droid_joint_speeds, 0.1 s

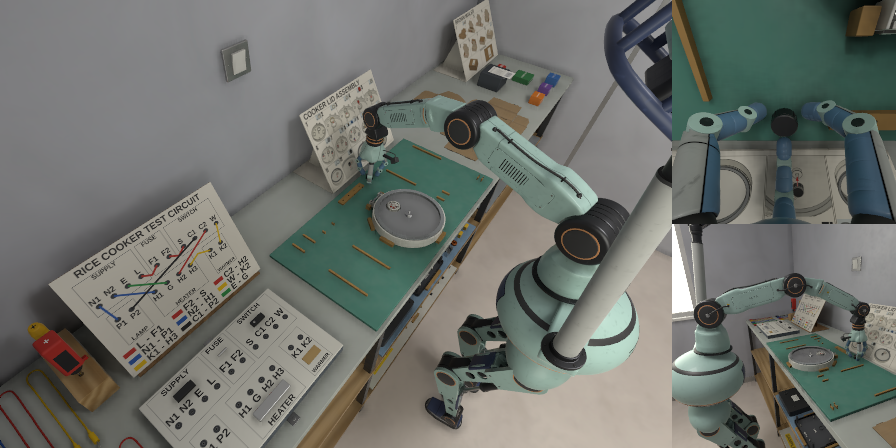R joints 12 64 49 2 60 -73, 649 -140 28, 0 0 -100, 50 87 0, 42, tips 0 -29 146, 26 15 147, -25 15 146. Torso joints 283. Base. Camera 98 824 967, 39 -55 -74, -79 -62 4

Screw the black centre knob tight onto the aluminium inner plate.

[0.00, 0.00, 0.00, 0.00, 0.00, 0.00, 0.74, 0.000, 0.041, 0.000, -0.044, -0.021, -0.001, 0.043, -0.022, -0.001, 0.000, 0.000, 0.000, 0.00]
